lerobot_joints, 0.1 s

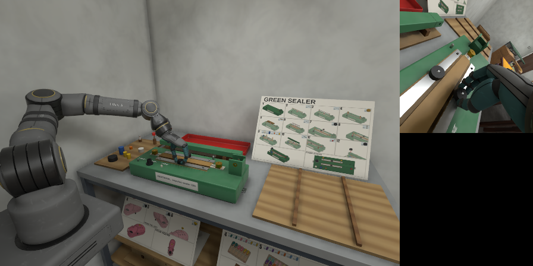R joints -60 70 -85 111 42 54 56, 451 -118 79, 0 -1 -100, -2 -100 1, 15, tips 8 25 104, 21 52 106, 5 52 105. Torso joints 557. Base. Camera -125 -499 437, 84 43 -34, 44 -90 -3
{"j1.pos": -60.2, "j2.pos": 69.7, "j3.pos": -85.3, "j4.pos": 111.0, "j5.pos": 41.7, "j6.pos": 53.6, "j7.pos": 56.0, "grip.pos": 18, "thumb_x.pos": 8.1, "thumb_y.pos": 25.1, "thumb_z.pos": 103.9, "index_x.pos": 21.4, "index_y.pos": 52.2, "index_z.pos": 105.6, "middle_x.pos": 4.6, "middle_y.pos": 52.4, "middle_z.pos": 105.0, "t1.pos": 556.7, "forward.pos": 0.0, "left.pos": 0.0, "turn_left.pos": 0.0}

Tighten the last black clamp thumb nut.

{"j1.pos": -55.8, "j2.pos": 73.9, "j3.pos": -85.8, "j4.pos": 103.6, "j5.pos": 40.8, "j6.pos": 65.1, "j7.pos": 68.7, "grip.pos": 0, "thumb_x.pos": 22.5, "thumb_y.pos": 47.2, "thumb_z.pos": 95.8, "index_x.pos": 18.2, "index_y.pos": 40.8, "index_z.pos": 101.6, "middle_x.pos": 5.1, "middle_y.pos": 42.6, "middle_z.pos": 100.3, "t1.pos": 556.7, "forward.pos": 0.0, "left.pos": 0.1, "turn_left.pos": 0.0}
